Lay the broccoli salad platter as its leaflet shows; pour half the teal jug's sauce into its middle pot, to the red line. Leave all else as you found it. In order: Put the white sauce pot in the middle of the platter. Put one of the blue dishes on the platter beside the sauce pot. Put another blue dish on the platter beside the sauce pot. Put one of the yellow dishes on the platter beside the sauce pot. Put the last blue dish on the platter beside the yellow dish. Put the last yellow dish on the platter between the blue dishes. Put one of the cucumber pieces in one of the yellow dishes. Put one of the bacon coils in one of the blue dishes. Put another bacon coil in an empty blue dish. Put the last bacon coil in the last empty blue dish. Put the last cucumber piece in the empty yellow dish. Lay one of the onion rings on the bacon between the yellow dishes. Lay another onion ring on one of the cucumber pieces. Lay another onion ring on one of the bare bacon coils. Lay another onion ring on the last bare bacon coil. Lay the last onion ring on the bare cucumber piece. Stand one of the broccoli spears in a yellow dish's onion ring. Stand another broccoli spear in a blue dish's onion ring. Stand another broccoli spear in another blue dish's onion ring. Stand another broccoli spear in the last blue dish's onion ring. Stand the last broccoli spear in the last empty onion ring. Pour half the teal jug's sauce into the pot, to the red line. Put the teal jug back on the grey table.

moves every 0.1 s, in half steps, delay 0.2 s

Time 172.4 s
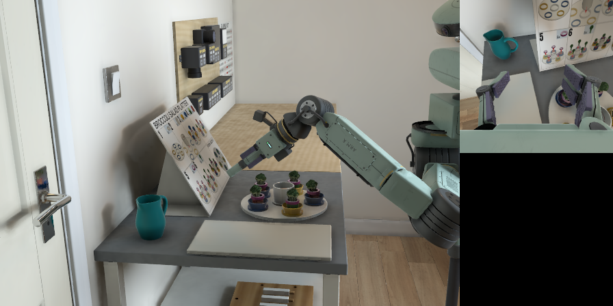C515 R495596568426564520525499597096e600599497

R389502475498440490500e405434566
R389502475497442488500
R393506474499442488500
R397506475502442489500
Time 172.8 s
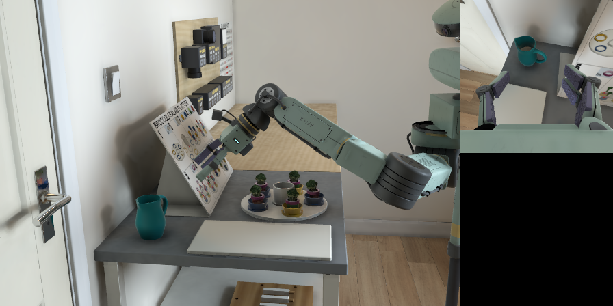C515 R473596563429570492488499599096e579584511

R413510480502446491500
R430516484502450491500
R454524488501462494500
R473528492499476496500
